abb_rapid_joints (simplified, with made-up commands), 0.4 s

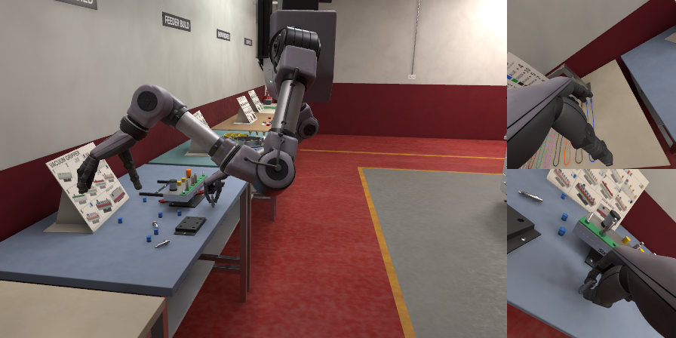R joints -35 22 99 -3 -30 36, 266 -418 36, 0 0 -100, 97 -26 0, 0, tips 14 36 124, 21 58 126, 5 43 72, -11 40 64, -27 38 58. L joints 10 30 120 26 -90 14, 498 375 335, 0 0 -100, -100 0 0, 96, tips 15 12 123, 26 -105 124, 5 -106 125, -16 -106 122, -40 -102 103. Torso joints 689. Base. Camera 260 1352 615, -9 -97 -24, -100 9 1
T_ROB_R: MoveAbsJ [-34.7,22.4,98.7,-2.7,-29.9,35.6], v10, fine, tool0;
T_ROB_R: g_MoveTo 0.0;
T_ROB_R: Set_thumb [14.0,36.5,124.4];
T_ROB_R: Set_index [21.3,57.5,125.9];
T_ROB_R: Set_middle [5.0,43.4,72.3];
T_ROB_R: Set_ring [-11.4,40.2,64.2];
T_ROB_R: Set_little [-27.1,37.5,57.8];
T_ROB_L: MoveAbsJ [10.1,29.6,120.0,26.1,-89.7,14.3], v10, fine, tool0;
T_ROB_L: g_MoveTo 96.0;
T_ROB_L: Set_thumb [15.0,12.0,123.1];
T_ROB_L: Set_index [25.9,-105.5,124.4];
T_ROB_L: Set_middle [5.0,-106.2,125.3];
T_ROB_L: Set_ring [-16.1,-106.3,121.7];
T_ROB_L: Set_little [-39.7,-102.0,103.2];
Set_torso [689.2];
Set_base [0.0,0.0,0.0];

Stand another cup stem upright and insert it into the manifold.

T_ROB_R: MoveAbsJ [-35.1,26.7,103.6,2.1,-34.0,34.4], v80, fine, tool0;
T_ROB_R: Set_thumb [15.6,45.4,121.4];
T_ROB_R: Set_index [20.4,48.0,122.4];
T_ROB_R: Set_middle [5.0,43.4,68.2];
T_ROB_R: Set_ring [-11.4,40.2,59.7];
T_ROB_R: Set_little [-27.1,37.5,54.8];
T_ROB_L: MoveAbsJ [10.1,29.5,119.9,26.1,-89.7,14.2], v10, fine, tool0;
T_ROB_L: Set_index [25.9,-105.4,124.4];
Set_base [0.0,-0.1,0.0];
